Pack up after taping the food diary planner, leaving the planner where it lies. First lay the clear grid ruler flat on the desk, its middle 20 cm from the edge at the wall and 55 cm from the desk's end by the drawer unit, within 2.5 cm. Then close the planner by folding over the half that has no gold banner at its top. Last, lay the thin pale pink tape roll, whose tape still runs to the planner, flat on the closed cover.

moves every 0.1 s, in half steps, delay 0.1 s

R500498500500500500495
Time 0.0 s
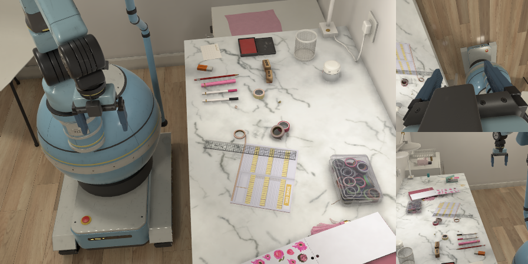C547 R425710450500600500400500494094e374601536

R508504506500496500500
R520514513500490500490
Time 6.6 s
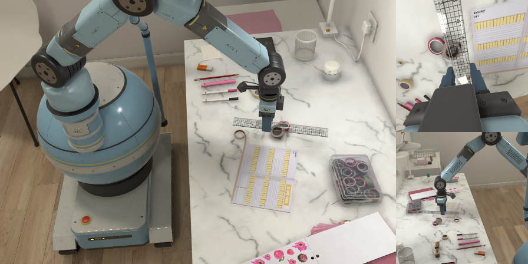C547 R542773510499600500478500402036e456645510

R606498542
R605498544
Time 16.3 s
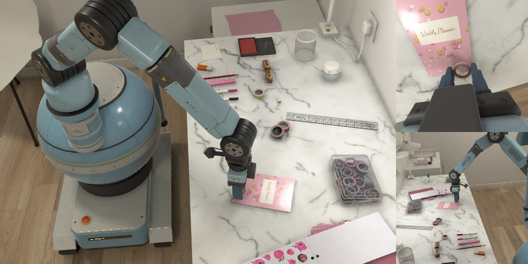C547 R513783449500600500478500402039e439648480

R515520506
R506508502
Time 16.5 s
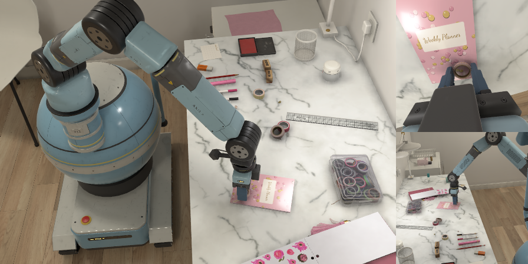C547 R515786450500600500478500402039e441650479

hold
hold
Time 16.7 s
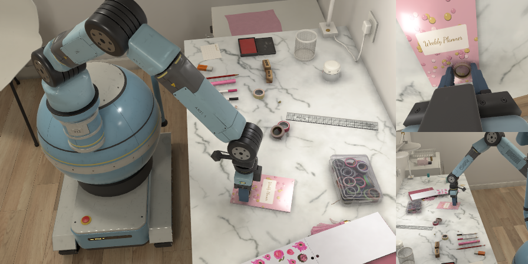C547 R516787450500600500478500402039e441651479

hold
R499498502500500500515
hold
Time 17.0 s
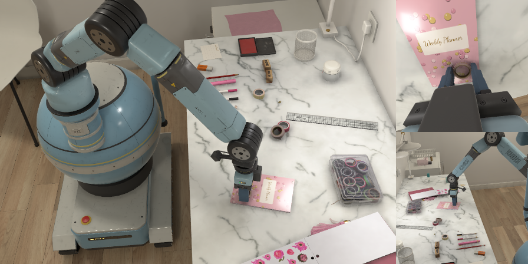C547 R516787450500600500478500402039e441650479

hold
hold
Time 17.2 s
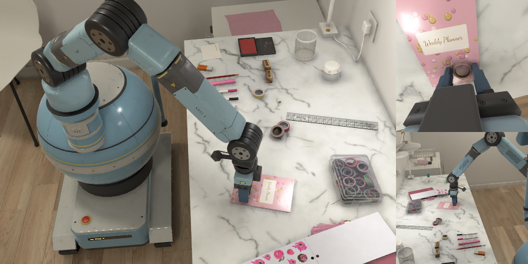C547 R515787450500600500478500402054e441651479

R500494500
R500478500
